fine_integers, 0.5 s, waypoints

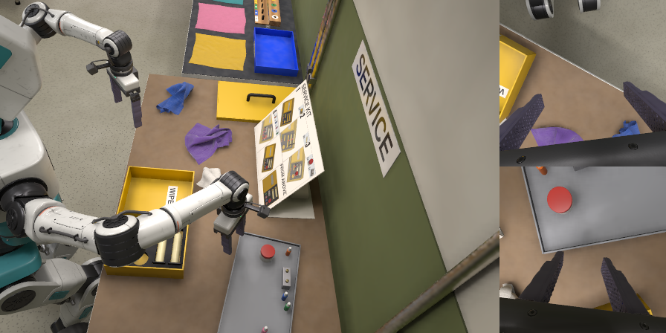R 479 -499 96, 6 -9 -99, -92 -38 -2, 61. L 437 55 184, 0 0 -100, 0 100 0, 128. Base. Camera 61 -891 1131, 47 44 -77, 78 -61 13
47892,-49946,9646,25765,-17210,1580,6096,43695,5492,18366,-11,31404,-3,12800,0,0,0

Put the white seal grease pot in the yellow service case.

54003,-54646,9383,28466,-11729,2357,6697,43697,5485,18360,-11,31413,-5,12800,2,0,1
